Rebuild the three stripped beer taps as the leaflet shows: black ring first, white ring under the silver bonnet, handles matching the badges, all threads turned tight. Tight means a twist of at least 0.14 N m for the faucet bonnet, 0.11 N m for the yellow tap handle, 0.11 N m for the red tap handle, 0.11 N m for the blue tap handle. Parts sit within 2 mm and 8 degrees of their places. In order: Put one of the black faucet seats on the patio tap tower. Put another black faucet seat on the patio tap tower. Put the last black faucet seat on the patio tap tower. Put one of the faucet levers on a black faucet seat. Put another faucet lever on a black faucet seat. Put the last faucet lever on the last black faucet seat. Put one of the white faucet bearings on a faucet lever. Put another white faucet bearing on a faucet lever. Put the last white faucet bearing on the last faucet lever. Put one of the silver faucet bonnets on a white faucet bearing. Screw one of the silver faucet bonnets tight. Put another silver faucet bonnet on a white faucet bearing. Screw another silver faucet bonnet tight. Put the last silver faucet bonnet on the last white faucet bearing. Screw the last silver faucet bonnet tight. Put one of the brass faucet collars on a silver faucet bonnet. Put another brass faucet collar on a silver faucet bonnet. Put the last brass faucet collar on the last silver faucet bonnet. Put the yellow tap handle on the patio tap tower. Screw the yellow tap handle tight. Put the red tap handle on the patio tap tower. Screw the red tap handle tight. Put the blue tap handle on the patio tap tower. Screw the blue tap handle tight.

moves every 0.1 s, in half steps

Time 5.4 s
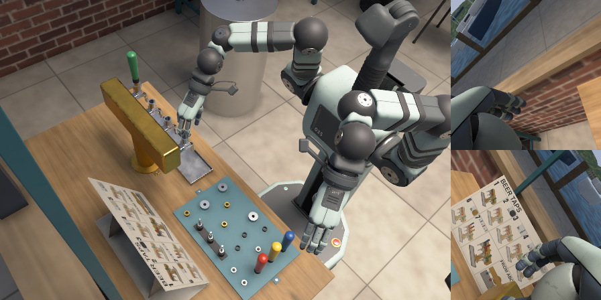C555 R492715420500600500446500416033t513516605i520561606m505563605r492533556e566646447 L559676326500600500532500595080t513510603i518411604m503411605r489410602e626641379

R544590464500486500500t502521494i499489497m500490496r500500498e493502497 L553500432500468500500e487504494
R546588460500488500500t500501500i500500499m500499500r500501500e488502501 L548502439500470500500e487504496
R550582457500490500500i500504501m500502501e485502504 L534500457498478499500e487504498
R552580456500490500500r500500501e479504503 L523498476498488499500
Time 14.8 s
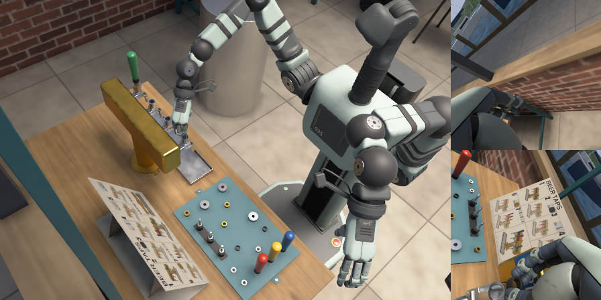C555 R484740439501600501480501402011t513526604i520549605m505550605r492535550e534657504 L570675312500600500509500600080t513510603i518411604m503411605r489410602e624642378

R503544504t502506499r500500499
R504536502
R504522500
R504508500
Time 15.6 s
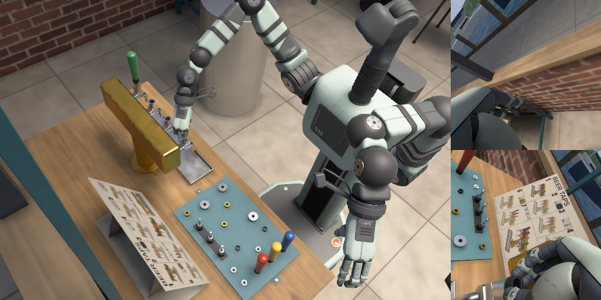C555 R484747439501600501481501402011t514526605i520549605m505550605r492535550e531659503 L570675312500600500509500600080t513510603i518411604m503411605r489410602e624642378

Rt500502500i500499500
Rt500499500i500501500m500501500
hold
Rt500499500i500501500m500502500
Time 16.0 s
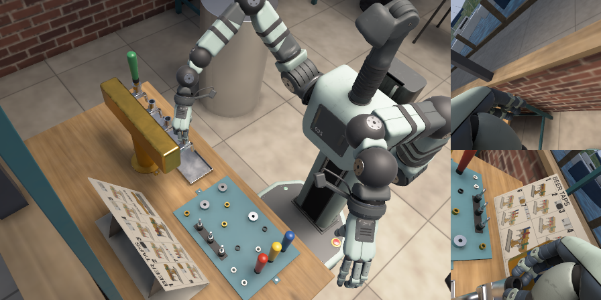C555 R484747439501600501481501402013t514524605i520550605m505550604r492535550e531659503 L570675312500600500509500600080t513510603i518411604m503411605r489410602e624642378

Ri500502500
R504498502t500497500i500504500m500505501
R504488500t500494500i500507500m500509501r500500502
R511478496t500498500i500502500m500505501r500499503
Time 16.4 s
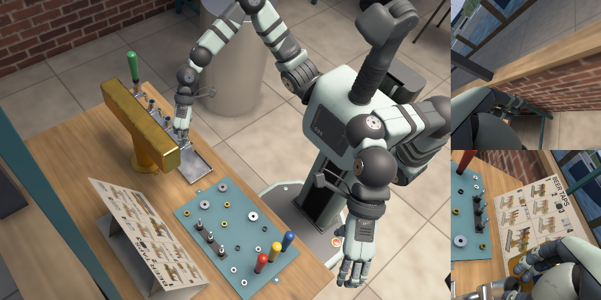C555 R484746439501600501481501402023t514520605i520555605m505556605r492535551e531659503 L569675312500600500509500600080t513510603i518411604m503411605r489410602e624642378

R536480484t499498500i500504500m500504501r500499504
R563490471t499497500i500505500m500504500
R577506455501500503500t499498500r500500503
R580520445
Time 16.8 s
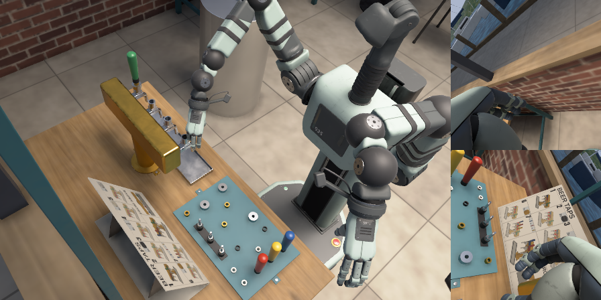C555 R497745431500600501481501402029t513518605i520560605m505560605r492534555e535655502 L570675312500600500509500600080t513510603i518411604m503411605r489410602e624642378

R566538437
R552550430
R544556428
R540558426
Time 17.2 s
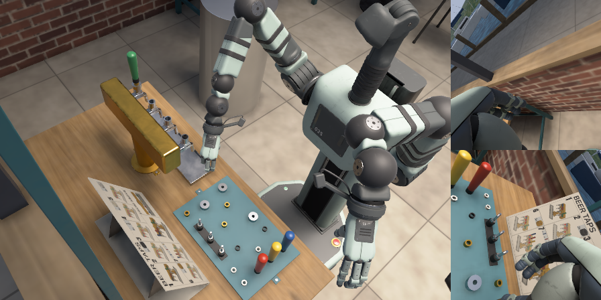C555 R508757416501600502481502402030t513518605i520561605m505561605r492534555e530656487 L569676312500600500509500600080t513510603i518411604m503411605r489410602e624642378

R539558425
R540558426
R540558426
R539558425497500501500
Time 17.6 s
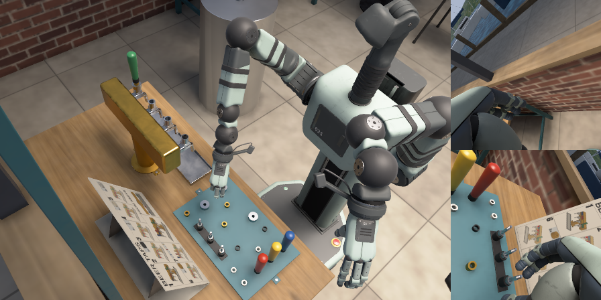C555 R516770399501600502480502402030t513518605i520561605m505561605r492534555e524662466 L570675312500600500509500600080t513510603i518411604m503411605r489410602e624642378

R539558425
R539558425
R539558425e503558417
R539558428
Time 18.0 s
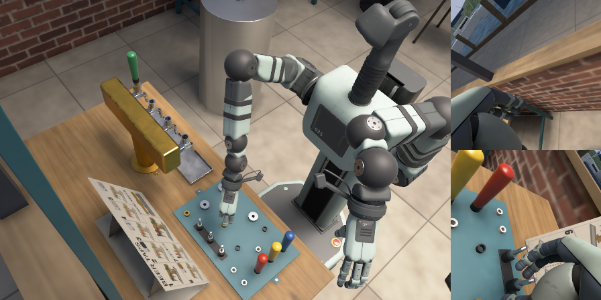C555 R524783382501600501480501402030t513518605i520561605m505561605r492534555e524673446 L570676312500600500509500600080t513510603i518411604m503411605r489410602e624642378

R539558428
R537558429
R532558440
R526558455
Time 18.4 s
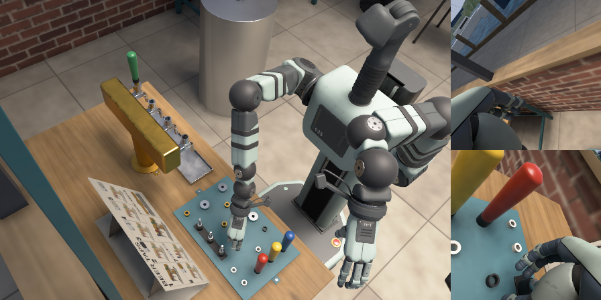C555 R531796368501600502480502402030t513518605i520561605m505561605r492534555e528687431 L570676312500600500509500600080t513510603i518411604m503411605r489410602e624642378

R516548477
R505532494
R500514500
hold
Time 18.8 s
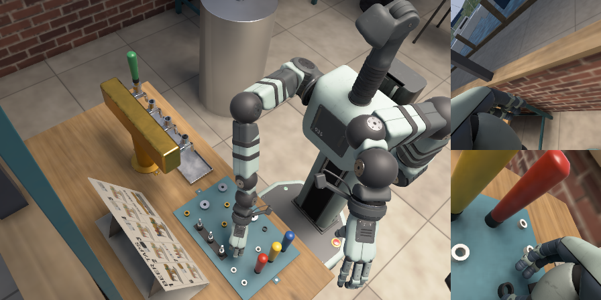C555 R532803365500600501480501402030t513518605i520561605m505561605r492534555e530695427 L570675312500600500509500600080t513510603i518411604m503411605r489410602e624642378

hold
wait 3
R497498505
hold
hold
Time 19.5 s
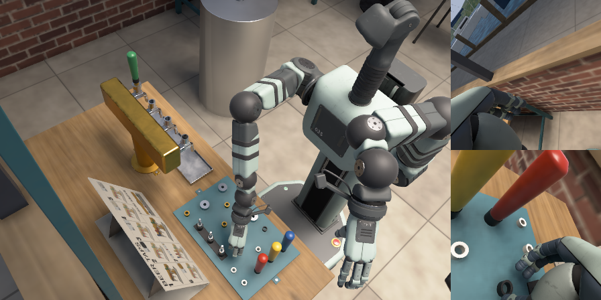C555 R532803366500600501480501402030t513518605i520561605m505561605r492534555e529694427 L570676312500600500509500600080t513510603i518411604m503411605r489410602e624642378

hold
R498508504
R497518505498502499500
R498520504
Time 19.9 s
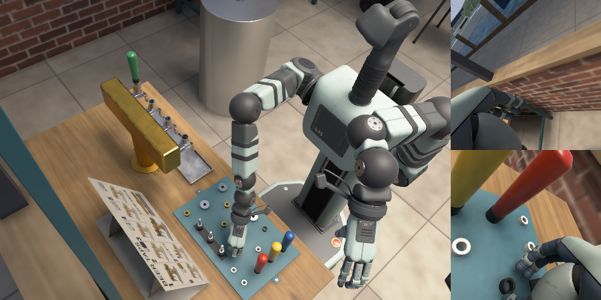C555 R531805366500600501479501402030t513518605i520561605m505561605r492534555e529696427 L570676312500600500509500600080t513510603i518411604m503411605r489410602e624642378

R501518503t500504500i500498500m500499500
R504512502500498500500t500507500i500495500m500495500
R502502501i500495500
Rt500506499i500495500m500495500
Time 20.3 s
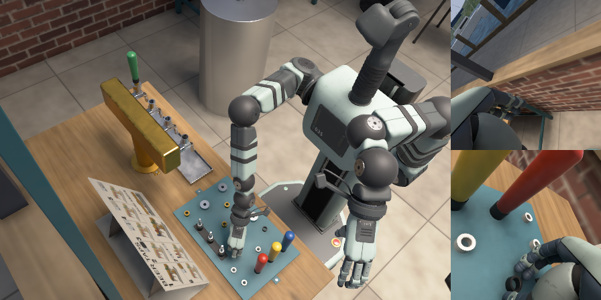C555 R531807366501600501480501402022t512522605i520557605m505557605r492534555e529698426 L570675312500600500509500600080t513510603i518411604m503411605r489410602e624642378

Rt500506499i500495500m500495500
Rt500505500i500495500m500495500
Ri500494500m500495500
Rt500498500i500498500m500495500
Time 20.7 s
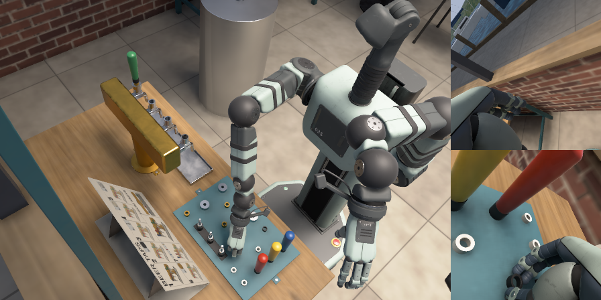C555 R531807366501600501480501402013t512527605i520552606m505552605r492534555e529698426 L570676312500600500509500600080t513510603i518411604m503411605r489410602e624642378

Rt500503499i499498499m500499500
R500500504t501508498i499497499m500499499r500500498
R500488504m500500499
R498470504m500498499r500500497
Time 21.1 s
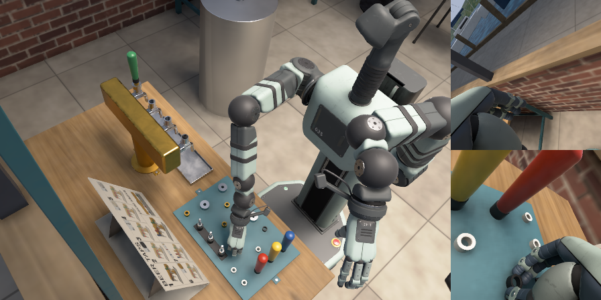C555 R531806366501600501480501402012t513527605i520552606m505552605r492534554e528698427 L570676312500600500509500600080t513510603i518411604m503411605r489410602e624642378

R497444507
R493422519t500505499i499495499r500500498
R484412537500502500500r500501498
R477412551i500496499e486424560
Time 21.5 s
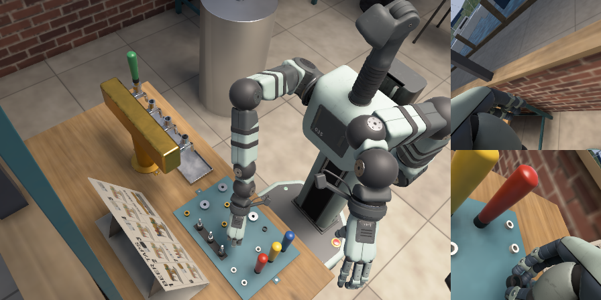C555 R529791370500600501479501402012t512527605i520552606m505552605r492534551e528684433 L570676312500600500509500600080t513510603i518411604m503411605r489410602e624642378

R471420564m500498499
R467428573
R465432576i499497499
R465432576500502500500
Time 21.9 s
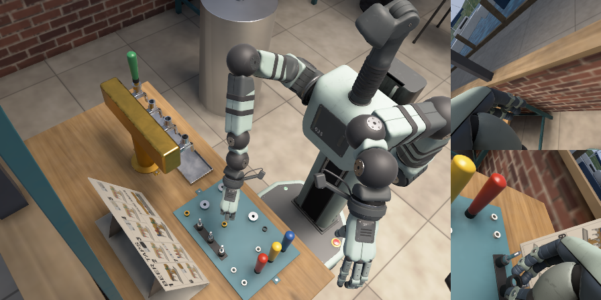C555 R523775385501600500479500402012t512527605i521552606m506551605r492535551e525669450 L570676312500600500509500600080t513510603i518411604m503411605r489410602e624641378

R465432576
R463432576
R461436576
R458440577501502498500t501506498
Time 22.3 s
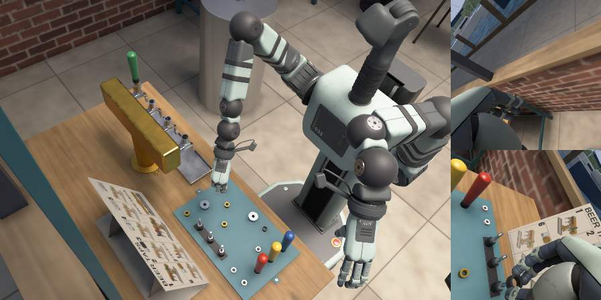C555 R514760402501600500479500402012t512527605i520552606m506551605r492535551e527658472 L570675312500600500509500600080t513510603i518411604m503411605r489410602e624641378

R453444577
R449448578
R446452578502502501500t501506498e520498587
R445456578t501505499e520504578
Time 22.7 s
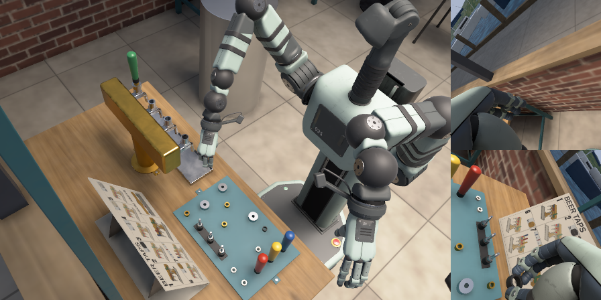C555 R504749419501600500478500403012t512527604i520552606m506552605r492535551e531656493 L570675312500600500509500600080t513510603i518411604m503411605r489410602e624642378

R440460578e517506566
R436464576e514506554
R434470577500502500500m500499500
R432474576
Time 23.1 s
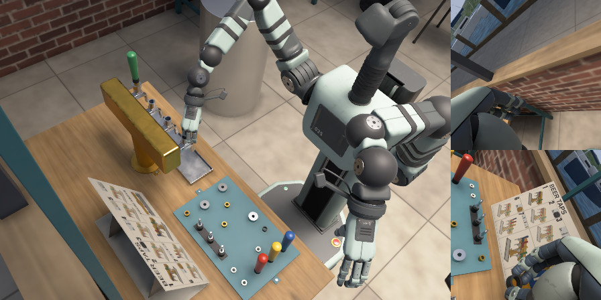C555 R490741436501600499477500403012t513527605i520552606m506552605r492535551e535657506 L570675312500600500509500600080t513510603i518411604m503411605r489410602e624642378

R430478575
R429480572
R434482568
R442486561
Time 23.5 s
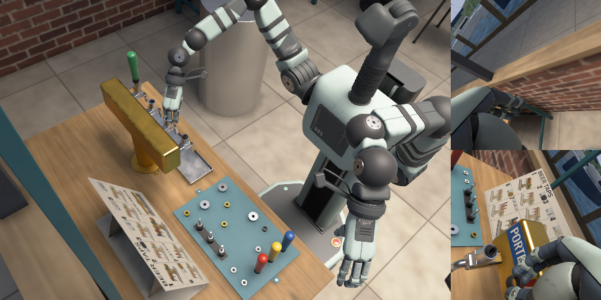C555 R474737452501600499477500403012t513527605i520552606m506552605r492535551e534661511 L569675312500600500509500600080t513510603i518411604m503411605r489410602e624642378

R458490544
R474492525
R490494511
hold
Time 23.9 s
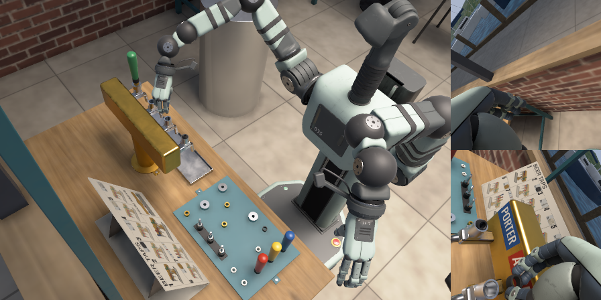C555 R467736460501600500477500403012t513527605i520552606m506552605r492535551e532662511 L569675312500600500509500600080t513510603i518411604m503411605r489410602e624642378

R503498499500502500500t501506498m499497499
hold
hold
Ri499496499m500498499r500500499
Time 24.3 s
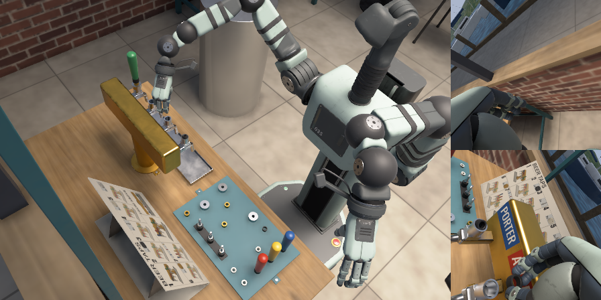C555 R467736460501600500476500403011t513528604i520552606m505551605r492535551e532662511 L569675312500600500509500600080t513510603i518411604m503411605r489410602e624642378

hold
R505498498
R508498497t500505499m500499500
Rr500500501
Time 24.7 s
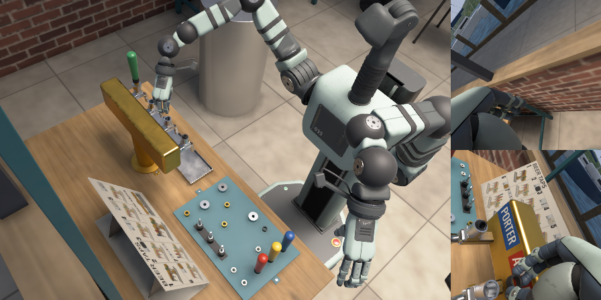C555 R467736459501600500476500403011t513528604i520552606m505551605r492535550e533662511 L569675312500600500509500600080t513510603i518411604m503411605r489410602e624642378

hold
R503498499
hold
R503504499
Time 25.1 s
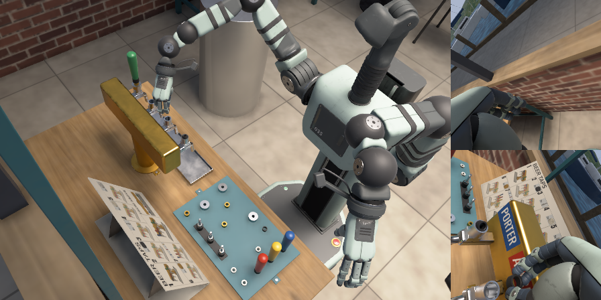C555 R467736459501600500476500403012t512527605i520552606m505552606r492535551e533662511 L569675312500600500509500600080t513510603i518411604m503411605r489410602e624642378

R504516500
R504530502
R504544502
R504544502
